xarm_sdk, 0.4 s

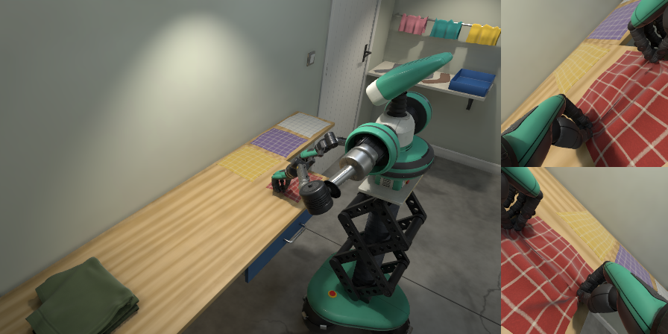R 393 15 877, 0 1 -100, 98 21 0, 0, tips 14 47 123, 21 51 125, 5 51 125, -12 47 122, -28 49 109. L 393 222 876, 0 0 -100, -98 20 0, 0, tips 15 -38 125, 22 -51 126, 6 -49 126, -12 -47 122, -28 -49 109. Base. Camera -337 1403 1924, 51 -65 -56, -78 -62 1
right.set_servo_cartesian([392.9, 15.0, 876.7, 179.8, -0.3, 102.4])
right.set_gripper_position(0)
right.move_thumb(13.5, 46.8, 122.6)
right.move_index(20.9, 50.7, 125.4)
right.move_middle(4.9, 50.9, 125.0)
right.move_ring(-12.2, 46.6, 121.5)
right.move_little(-27.6, 48.5, 109.0)
left.set_servo_cartesian([393.4, 221.7, 875.5, -180.0, 0.0, -101.5])
left.set_gripper_position(0)
left.move_thumb(15.1, -37.8, 125.0)
left.move_index(21.8, -50.8, 125.8)
left.move_middle(5.7, -49.3, 125.7)
left.move_ring(-12.4, -47.4, 122.0)
left.move_little(-28.1, -48.7, 109.3)
base.move(0.0, 0.0, 0.0)

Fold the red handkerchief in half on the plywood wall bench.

right.set_servo_cartesian([393.3, 13.9, 872.9, 180.1, -0.2, 102.3])
right.move_thumb(20.9, 80.1, 102.3)
right.move_index(19.2, 29.6, 114.7)
right.move_middle(5.0, 40.4, 119.6)
right.move_ring(-12.2, 46.5, 121.5)
right.move_little(-27.5, 48.5, 109.0)
left.set_servo_cartesian([393.4, 222.8, 872.3, -180.2, 0.1, -101.5])
left.move_thumb(20.9, -79.8, 101.3)
left.move_index(18.1, -25.6, 112.8)
left.move_middle(4.9, -36.9, 118.7)
left.move_ring(-12.4, -48.1, 121.9)
left.move_little(-28.0, -48.7, 109.3)
